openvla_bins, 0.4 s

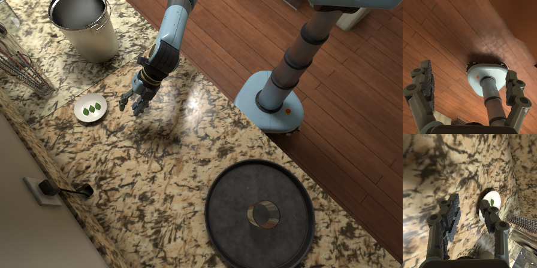R -239 -83 748, -61 54 59, -73 -8 -68, 34. L 717 114 730, -4 33 94, -100 -6 -2, 104. Camera 773, 4 -33 -94

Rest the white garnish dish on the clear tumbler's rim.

69 99 154 143 106 133 56 128 128 128 128 128 128 255
